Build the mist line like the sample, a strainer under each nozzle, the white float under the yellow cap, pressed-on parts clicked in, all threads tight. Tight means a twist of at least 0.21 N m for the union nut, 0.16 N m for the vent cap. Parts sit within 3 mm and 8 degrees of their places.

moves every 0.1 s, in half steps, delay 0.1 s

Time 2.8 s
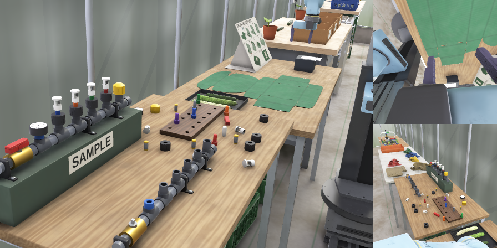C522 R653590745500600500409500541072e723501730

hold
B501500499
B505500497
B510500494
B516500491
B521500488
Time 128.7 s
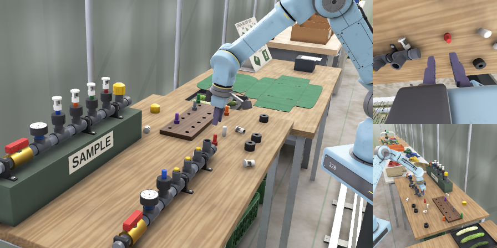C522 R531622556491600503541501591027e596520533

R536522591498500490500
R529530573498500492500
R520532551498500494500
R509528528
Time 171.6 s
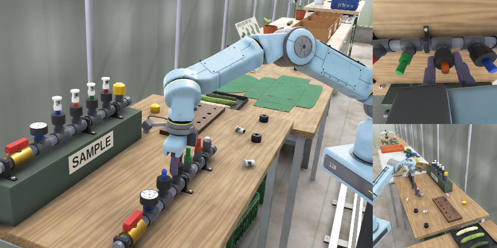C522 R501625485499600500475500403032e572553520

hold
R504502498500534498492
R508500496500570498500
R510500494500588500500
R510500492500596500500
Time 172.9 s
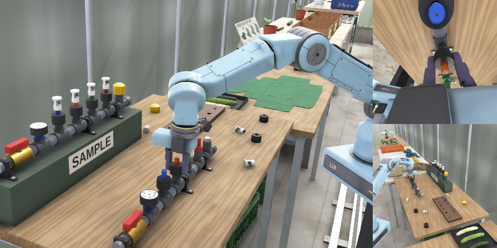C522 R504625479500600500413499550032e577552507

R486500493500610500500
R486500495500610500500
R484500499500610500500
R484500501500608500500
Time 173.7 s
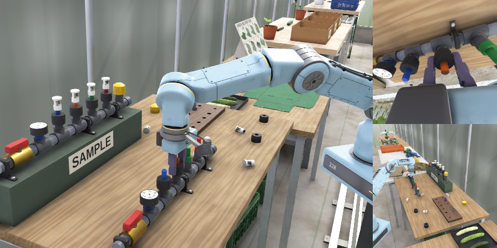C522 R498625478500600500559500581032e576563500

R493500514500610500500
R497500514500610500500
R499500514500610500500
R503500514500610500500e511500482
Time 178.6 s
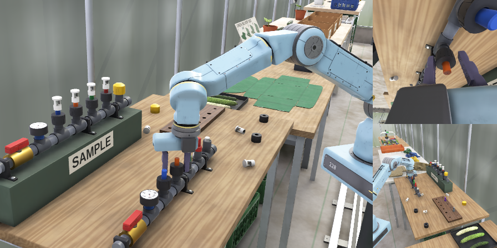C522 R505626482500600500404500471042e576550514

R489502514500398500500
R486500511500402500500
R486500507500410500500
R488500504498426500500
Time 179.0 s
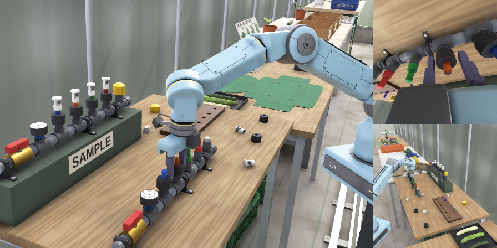C522 R503626485500600500452500412042e573551519

R494502502500456498500
hold
R500500498500498500500
hold
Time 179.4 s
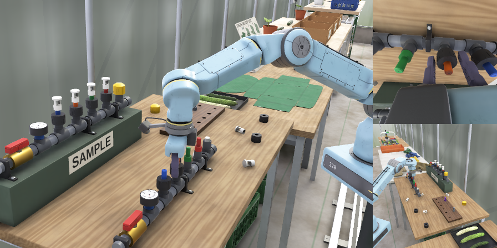C522 R501626486500600500486500401042e571554521

R500498500500500500485
hold
R500500500
R500500504500502500500
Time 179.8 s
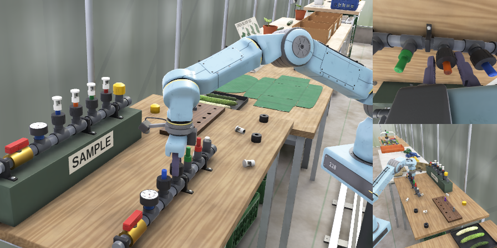C522 R501625485500600500487500401033e571554521

hold
hold
R500500506500506500492
R504500502500532500500
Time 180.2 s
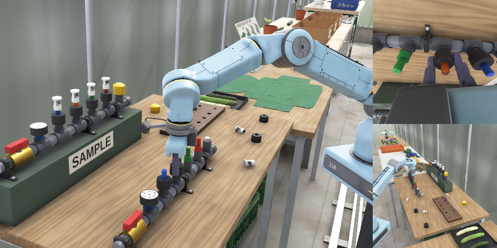C522 R501626485500600500486500401032e571554521

R506500498500562500500
R508500496500584500500
R508502494500596500500
R508502492500602502500
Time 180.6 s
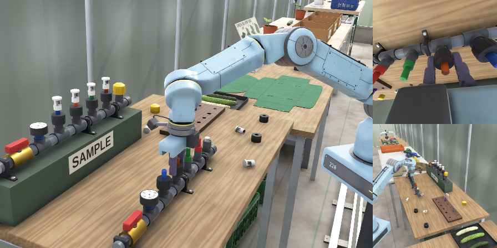C522 R503626484500600500441500420032e573552518

R506502490500604500500
R504500488500606500500
R502502488502608500500
R497502486502610500500
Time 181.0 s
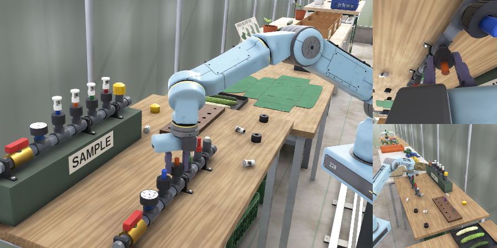C522 R504626482500600500403500476032e575551514

R496502488500608500500
R492502488500608500500
R490500490502608500500
R488500492500610500500
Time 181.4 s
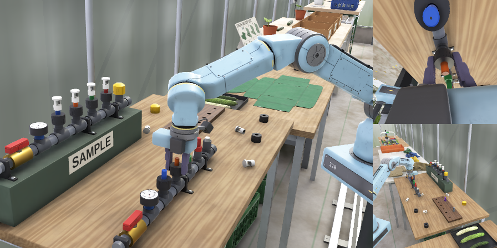C522 R504626479500600500417500555032e577553507

R486500495500608500500
R486500497500608500500
R484500501500608500500
R484500503500610498500
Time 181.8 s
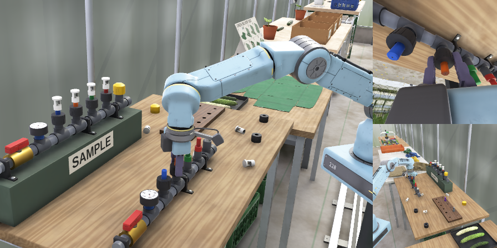C522 R501626477500600500484500599032e577557502

R486500507500608500500
R486500509500608500500
R488500510500610500500
R490500512500610500500e500518488
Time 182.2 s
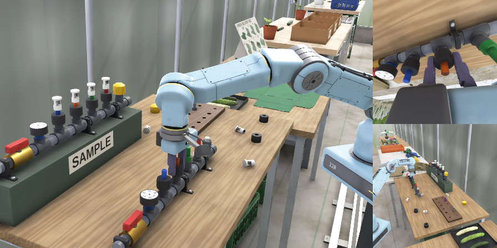C522 R498626478500600500562500578032e575563500

R495502514500608498500
R497500514500608500500
R501502516500608500500
R503502514500606498500
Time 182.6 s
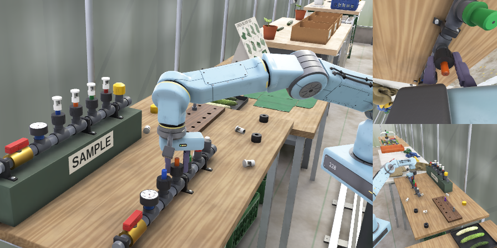C522 R496626481500600500600500506032e576565498

R505502514500608498500
R508502512500610498500
R510502510500608498500
R512502508500610498500
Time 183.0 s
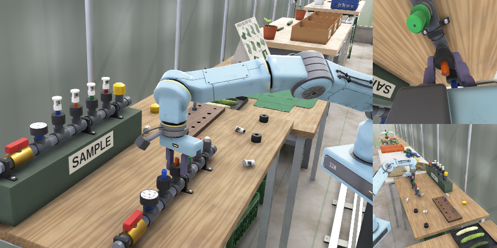C522 R498626484500600500565500424032e579565493

R512502506500610500500
R512500502500598500500
R510500500500584500500
R506500500500556500500
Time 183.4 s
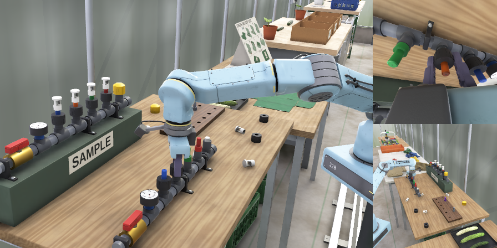C522 R500626485500600500501500400032e582565489

R502500500500522500500
hold
hold
R498500500500500500510
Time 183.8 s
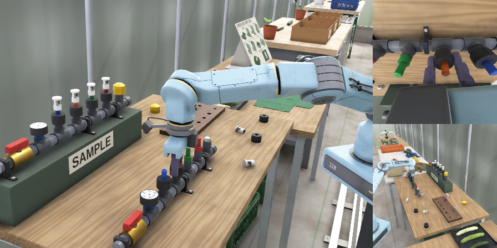C522 R501626485499600500476500403032e583565487

hold
hold
hold
R500500500500490500500
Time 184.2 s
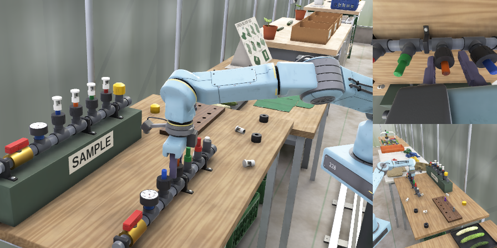C522 R501626485499600500476500403042e583566487

R496500504500460500500e494498506
R490500506500430500500
R486502503500410500500
R484500497500398500500
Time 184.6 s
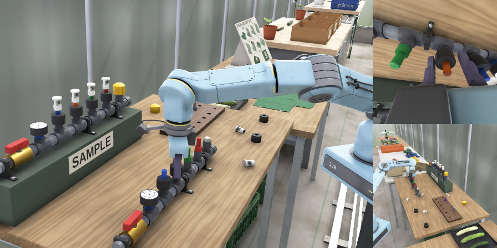C522 R500626486500600500513500401042e582565489

R484500493500392500500
R486500491500392500500
R489500486500392500500
R493500484500392500500
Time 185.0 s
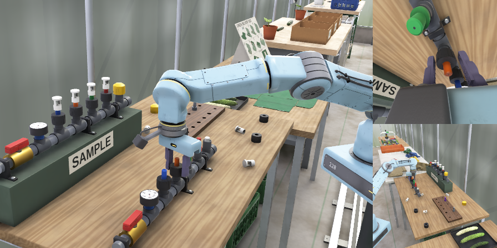C522 R496626484500600500582500442042e577565495

R495500482500392500500
R497500482500392500500
R503500482500392500500
R507500484500392500500
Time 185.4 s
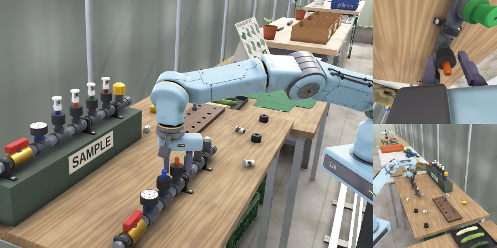C522 R496626480500600500598500521042e575566499

R509500486500392500500
R512500488500392500500
R516500489500392500500
R516500493500392500500
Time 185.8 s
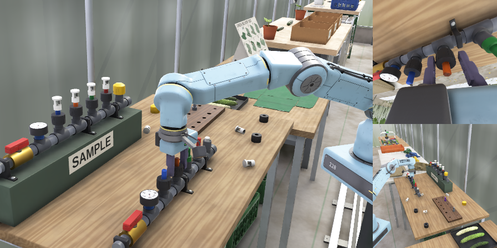C522 R498626477500600500541500591042e575563500

R516500497500392500500
R518498501500390500500
R518498503500392502500e510468508
R516500507500394502500
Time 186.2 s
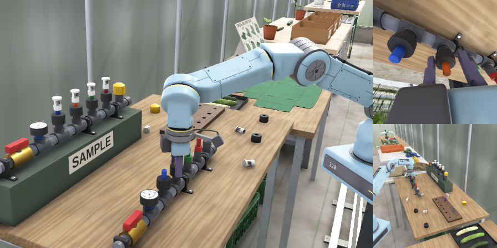C522 R502626476500600500470500596042e576558502

R514500509500392500500
R511500516500392500500
R509500516500392500500
R507500518500392500500
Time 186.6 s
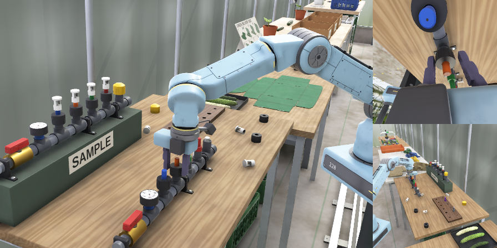C522 R504626479500600500410500543042e577552506

R501500518500392500500
R497500518500392502500
R495500516500394500500
R493500514500398500500
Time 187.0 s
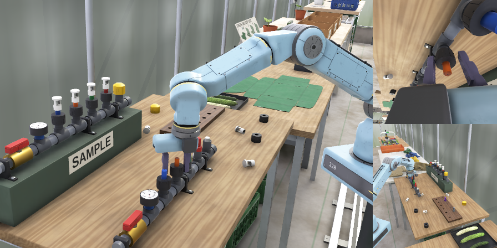C522 R505626483499600500407500463042e576550513

R488500512498400500500
R488500510498402500500
R486500509500410500500
R486500505500422500500
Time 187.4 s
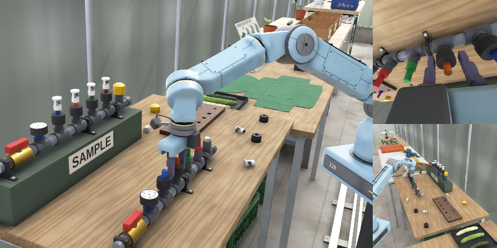C522 R502626485500600500458499409042e573551520

R492500502500452500500
hold
R500500500500498500500
hold
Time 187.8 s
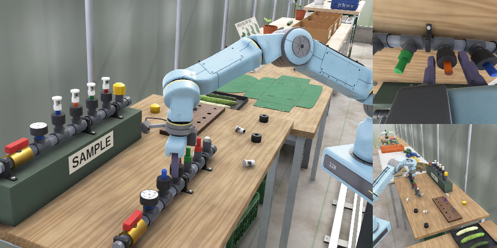C522 R501626486500600500486500401042e571554521

R500500500500500500485
hold
hold
hold
hold
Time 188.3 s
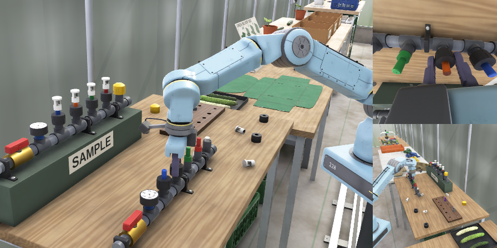C522 R501626485500600500486499401032e571554521

hold
R502500506500504500492
R504500502500532500500
R508502498500564498500
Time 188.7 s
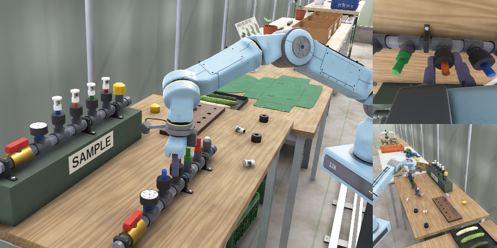C522 R501626485499600500482499402032e571554521

R510502494500586498500
R510502492500596498500
R510502490502600500500
R508502488502602500500
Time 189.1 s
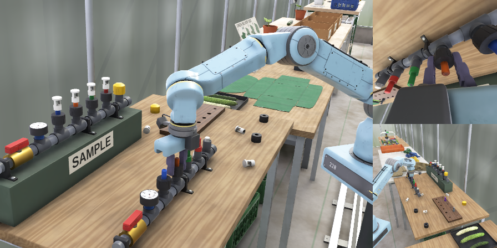C522 R503626483500600499426499433032e573552518

R505502486500604498500
R501502486500606498500
R499502484500608498500
R495502484502610498500
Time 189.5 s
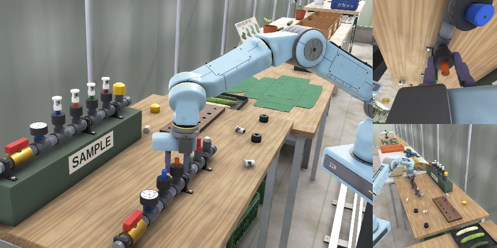C522 R504626481500600499400500506032e576551512

R493502486502610498500
R490502488500608500500
R488502488500610500500
R486502493500610500500
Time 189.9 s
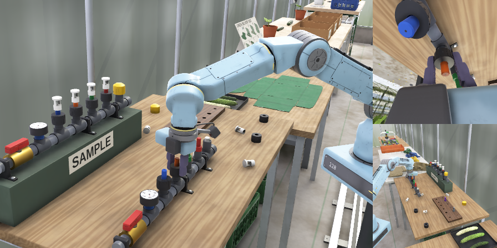C522 R503626478500600500437500578032e577554506

R486502495500608500500
R484502499500608500500
R484502501500608500500
R484502505500610500500
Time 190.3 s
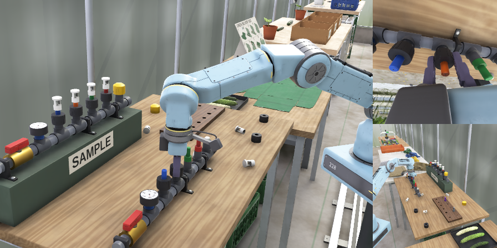C522 R500626477500600500514500599032e577559501

R486502509500608500500
R488502510500608500500
R490502512500608500500
R495502514500610500500
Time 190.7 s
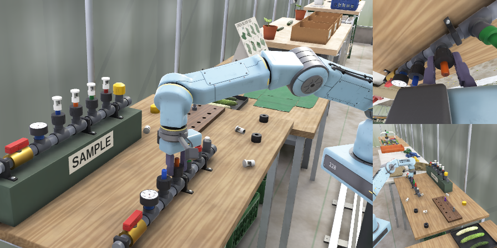C522 R497626479500600500583500556032e575564499

R497502514500608500500e504508488
R501502516500608500500e505506484
R503502516500610500500e509502484
R507502514500608500500e511498482
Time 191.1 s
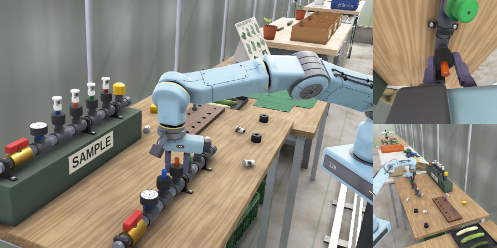C522 R496626482500600500597500477032e576566497

R508502512500608500500e513496479
R512502510500608500500e515498475
R514502507500612500500
R514502505500606500500
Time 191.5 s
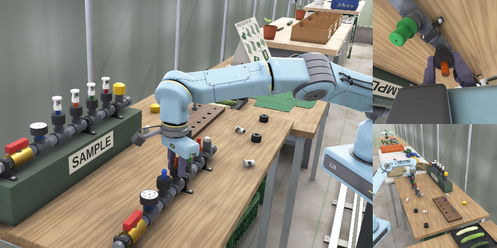C522 R499626485500600500538500408032e580565491

R512502502500588500500
R510502500500572500500
R508502498500556500500
R506502498500538500500
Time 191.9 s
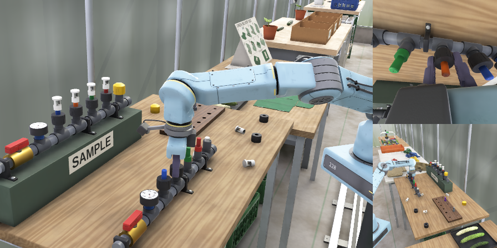C522 R501626485500600500488500401032e582566488

R504502498500520500500
hold
hold
R502502498500500498513
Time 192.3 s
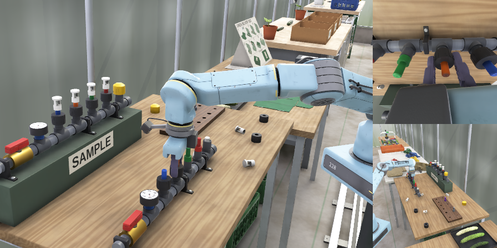C522 R501626485499600500476500403032e583566486

hold
R500500498500500500500
hold
hold
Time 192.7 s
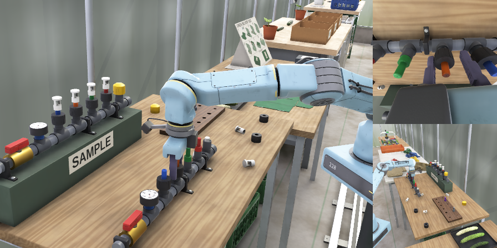C522 R501626485500600500476500403045e583566487

R500490500
R500474502
R500444502
R502422504500496500500
R523420521500480500500
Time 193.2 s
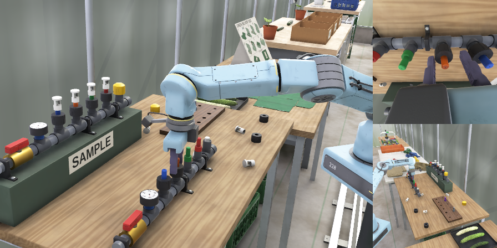C522 R501620485500600500476500403045e583563488

R548434540500460500500
R566464554500444500500
R576492563500436500500
R583506567500432500500
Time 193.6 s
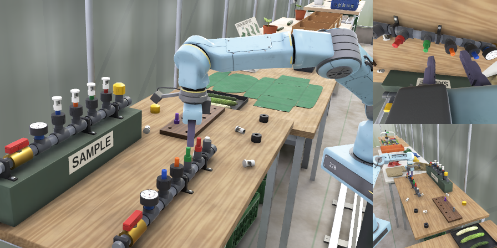C522 R510607493499600500503500400045e592547489

R589510573500426500500
R589514575502424498500
R589516577502422498500
R583514573502422500500
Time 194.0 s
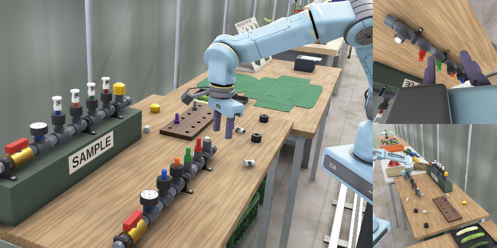C522 R532609510500600500560500420045e607525498

R577512573500424500500
R569514571500424498500
R563514572502424498500
R555514570502424500500
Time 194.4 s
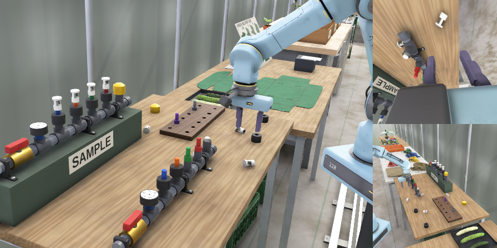C522 R546612524500600499592500460045e613515509

R549514568500424500500
R543514568500422500500
R537512567500424500500
R529512565502424498500
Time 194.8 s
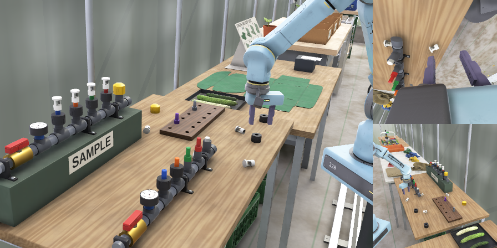C522 R558615539500600500598501518045e616508524

R523514565502424498500
R518516563500424500500
R518520563500424500500
R518530563500424500500
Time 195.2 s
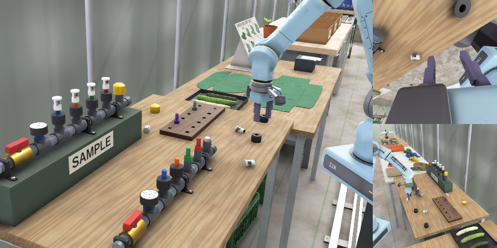C522 R563618553500600500573500569045e616507535

R516540559500428500500
R514548549500440500500
R509556536500458500500
R505550520500476500500
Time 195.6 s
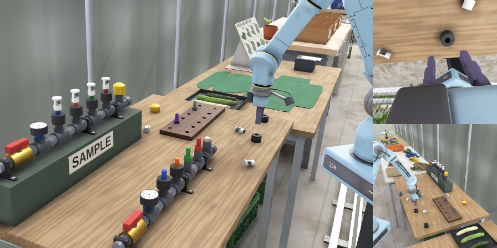C522 R567626566500600500528500596045e610509546

R502536508502490500500
R502518500
hold
R500502500
